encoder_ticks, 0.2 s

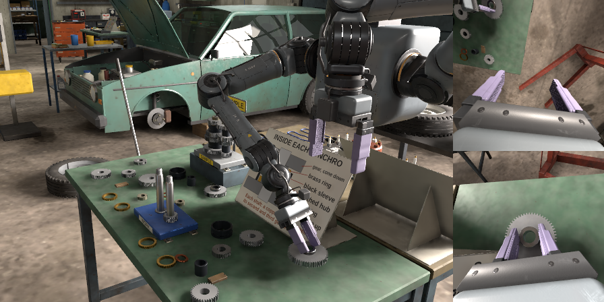R joints 75 15 -120 104 -21 -9 -113, 310 116 73, -10 63 -77, 99 16 0, 41. L joints 144 40 -139 95 -78 38 131, 499 343 446, 0 0 -100, 0 100 0, 94. Torso joints 552. Base. Camera 1099 861 732, -53 -78 -34, -83 56 1
2906,2223,680,3230,1812,1948,761,41,3685,2498,465,3126,1157,2478,3543,94,552,0,0,2048

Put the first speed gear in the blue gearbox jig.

2953,2256,706,3295,1779,1940,804,1,3685,2498,465,3126,1157,2477,3544,94,553,0,0,2048
